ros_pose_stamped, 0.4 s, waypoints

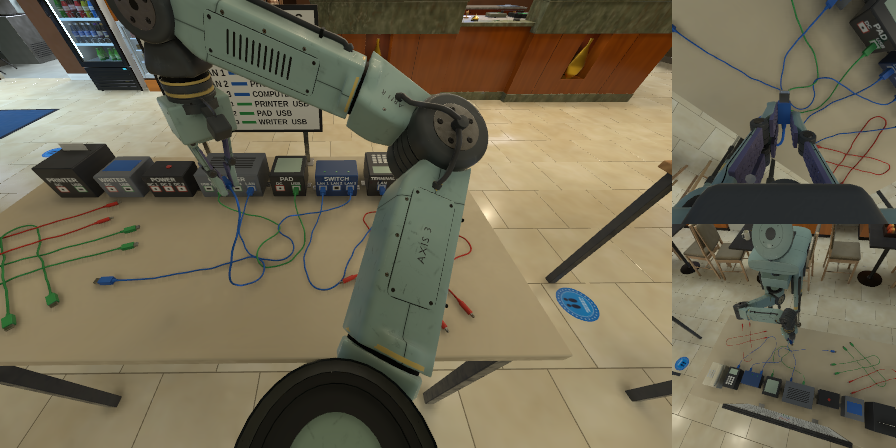R 609 207 1029, 2 2 -100, 68 -74 0, 15. Base. Head 0 46. Camera 237 0 1294, 70 0 -72, 0 -100 0
pose: {position: {x: 0.6087, y: 0.2066, z: 1.0289}, orientation: {x: -0.932, y: -0.362, z: -0.015, w: 0.007}}
gripper: {position: 0.0147}
base: {forward: 0.0000, left: 0.0000, turn_left: 0.000}
head: {pan: -0.001, tilt: 0.801}

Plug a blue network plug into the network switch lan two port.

pose: {position: {x: 0.6586, y: 0.1065, z: 0.9889}, orientation: {x: -0.980, y: -0.200, z: -0.014, w: 0.004}}
gripper: {position: 0.0000}
base: {forward: -0.0002, left: 0.0001, turn_left: 0.000}
head: {pan: 0.001, tilt: 0.801}
